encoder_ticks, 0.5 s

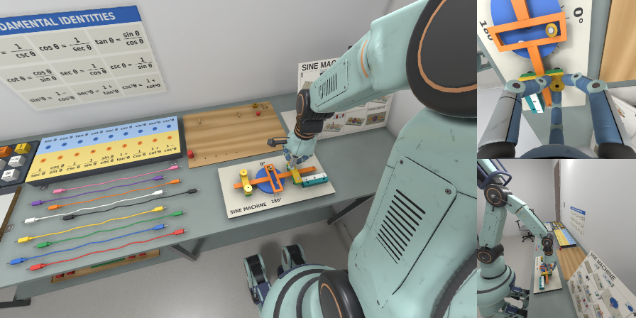R joints 11 10 124 1 36 27, 348 -75 72, -1 -2 -100, 78 -62 0, 19, tips 0 -17 146, 17 9 146, -14 8 146. Torso joints 199. Base. Camera 44 194 635, 53 -13 -84, -24 -97 0
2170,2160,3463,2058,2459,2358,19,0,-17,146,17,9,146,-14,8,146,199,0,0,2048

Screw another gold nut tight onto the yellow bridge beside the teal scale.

2182,2165,3458,2093,2469,3046,4,0,-9,142,4,4,140,-5,3,141,199,0,0,2048
